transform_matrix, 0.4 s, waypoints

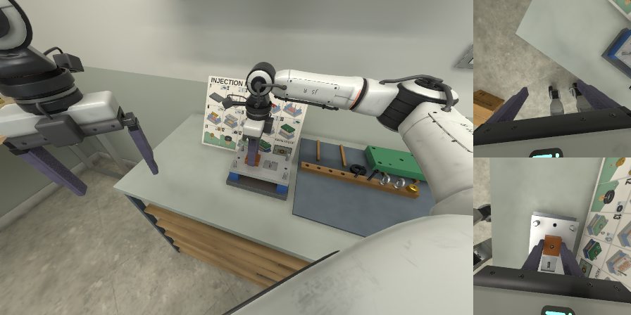R 482 -240 102, 1 0 -100, 75 -66 1, 41. L 434 115 224, 0 0 -100, 0 -100 0, 128. Base. Camera 143 -32 488, 66 -28 -70, -39 -92 0
right matrix: 0.662 0.749 0.012 0.482 0.749 -0.662 -0.003 -0.240 0.006 0.011 -1.000 0.102; gripper: 0.041
left matrix: 1.000 0.002 0.001 0.434 0.002 -1.000 -0.001 0.115 0.001 0.001 -1.000 0.224; gripper: 0.128
base: 0.000 0.000 0.000

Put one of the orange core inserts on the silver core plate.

right matrix: 0.662 0.749 0.006 0.482 0.749 -0.662 -0.002 -0.240 0.003 0.006 -1.000 0.105; gripper: 0.001
left matrix: 1.000 0.002 0.000 0.436 0.002 -1.000 0.000 0.115 0.000 0.000 -1.000 0.223
